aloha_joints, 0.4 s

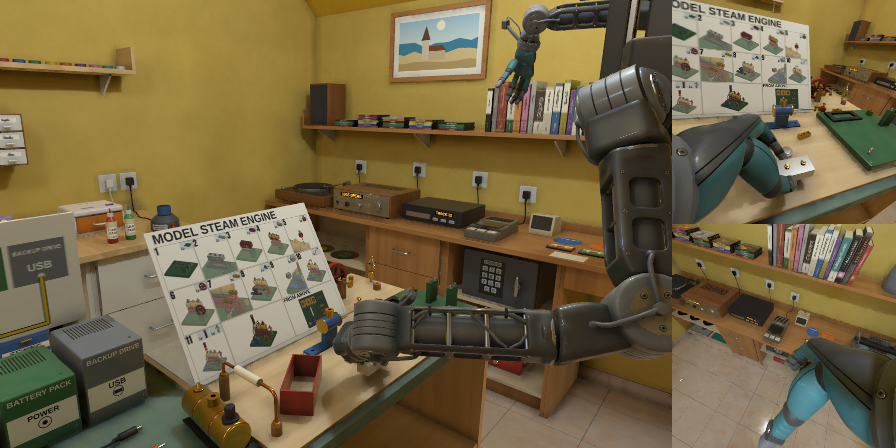R joints 2 135 11 104 -66 78 -61, 492 -417 559, 36 33 -87, 4 -94 -34, 96, tips 15 -12 123, 21 106 124, 4 106 125, -13 107 122. L joints -25 27 33 94 86 -71 -26, 349 449 51, -1 -64 -77, -100 2 0, 11, tips 15 -27 124, 15 -63 125, 6 -44 73, -10 -40 65. Torso joints 595. Base. Camera -122 1103 503, 64 -73 -24, -75 -66 1
[-0.434, 0.471, 0.582, 1.636, 1.508, -1.233, -0.453, 0.12, 0.015, -0.027, 0.124, 0.015, -0.063, 0.125, 0.006, -0.044, 0.073, -0.010, -0.040, 0.065, 0.027, 2.361, 0.199, 1.824, -1.153, 1.353, -1.061, 1.00, 0.015, -0.012, 0.123, 0.021, 0.106, 0.124, 0.004, 0.106, 0.125, -0.013, 0.107, 0.122, 0.595, 0.000, 0.000, 0.000]

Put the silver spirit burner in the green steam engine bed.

[-0.447, 0.492, 0.568, 1.863, 1.448, -1.231, -0.208, 0.00, 0.017, -0.039, 0.121, 0.017, -0.052, 0.121, 0.006, -0.044, 0.069, -0.010, -0.040, 0.061, 0.027, 2.362, 0.199, 1.823, -1.154, 1.353, -1.062, 1.00, 0.015, -0.012, 0.123, 0.021, 0.106, 0.124, 0.004, 0.106, 0.125, -0.013, 0.107, 0.122, 0.595, 0.000, 0.000, 0.000]
